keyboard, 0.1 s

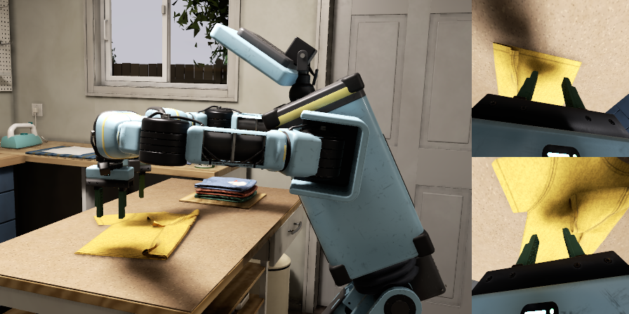R -311 347 1452, 1 100 0, 91 -1 42, 48. L -315 341 1217, 0 100 1, -99 0 13, 48. Base. Camera 1291, 0 15 99, 100 -3 0

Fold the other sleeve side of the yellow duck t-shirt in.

R> r1 L> a1 z3
